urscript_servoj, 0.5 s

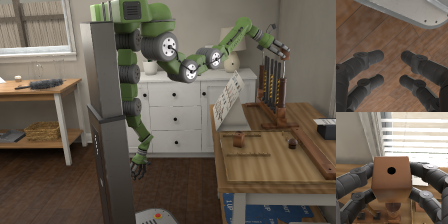R joints -18 47 40 33 116 92 -79, 814 -112 1175, 74 -37 -56, -44 -90 0, 35, tips 18 -25 145, 18 26 145, -18 25 146, -18 -26 146. L joints 49 -15 1 56 144 68 144, 75 288 459, -36 -2 -93, -88 -33 34, 20, tips 18 18 146, 18 -18 146, -18 -18 146, -18 18 146. Torso joints 694. Base. Camera -378 -1292 1402, 38 87 -31, 91 -42 -5
servoj([-0.3152, 0.8187, 0.7068, 0.5772, 2.0267, 1.6010, -1.3773]) # right
rq_move(184) # right
set_thumb([0.018, -0.025, 0.145]) # right
set_index([0.018, 0.026, 0.145]) # right
set_middle([-0.018, 0.025, 0.146]) # right
set_ring([-0.018, -0.026, 0.146]) # right
servoj([0.8497, -0.2631, 0.0181, 0.9703, 2.5121, 1.1802, 2.5084]) # left
rq_move(214) # left
set_thumb([0.018, 0.018, 0.146]) # left
set_index([0.018, -0.018, 0.146]) # left
set_middle([-0.018, -0.018, 0.146]) # left
set_ring([-0.018, 0.018, 0.146]) # left
set_torso([0.694])
set_base([0.000, 0.000, 0.0000])

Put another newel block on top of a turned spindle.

servoj([-0.3139, 0.7202, 0.6523, 0.6243, 2.0522, 1.4945, -1.2714]) # right
rq_move(214) # right
set_thumb([0.018, 0.003, 0.133]) # right
set_index([0.018, -0.014, 0.125]) # right
set_middle([-0.018, -0.015, 0.125]) # right
set_ring([-0.018, 0.015, 0.125]) # right
set_middle([-0.018, -0.019, 0.147]) # left
set_ring([-0.018, 0.019, 0.147]) # left
set_base([0.000, 0.000, -0.0001])
